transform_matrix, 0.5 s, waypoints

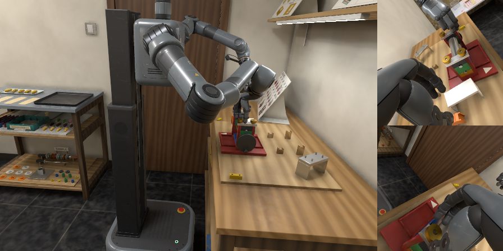R 403 -51 927, 1 0 -100, -36 93 0, 34, tips 12 19 123, 25 69 124, 6 69 124, -13 40 66. L 449 269 984, 0 0 -100, -28 96 0, 35, tips 17 -21 123, 26 -72 124, 6 -72 124, -13 -40 67. Base. Camera 238 -1076 1283, -5 93 -37, 100 8 4
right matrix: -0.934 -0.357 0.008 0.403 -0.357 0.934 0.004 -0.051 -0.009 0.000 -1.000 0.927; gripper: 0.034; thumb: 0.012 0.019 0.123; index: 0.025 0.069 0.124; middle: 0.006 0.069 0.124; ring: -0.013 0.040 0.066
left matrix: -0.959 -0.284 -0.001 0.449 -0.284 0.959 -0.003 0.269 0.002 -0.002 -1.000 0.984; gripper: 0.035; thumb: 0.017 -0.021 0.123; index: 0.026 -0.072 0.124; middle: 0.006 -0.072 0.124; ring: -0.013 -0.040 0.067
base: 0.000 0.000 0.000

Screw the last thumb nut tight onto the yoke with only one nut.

right matrix: -0.934 -0.357 0.002 0.385 -0.357 0.934 0.006 -0.070 -0.004 0.004 -1.000 0.927; gripper: 0.026; thumb: 0.019 0.027 0.123; index: 0.025 0.068 0.124
left matrix: -0.959 -0.284 0.000 0.447 -0.284 0.959 -0.002 0.269 0.000 -0.002 -1.000 0.984; index: 0.025 -0.072 0.124; middle: 0.006 -0.071 0.124
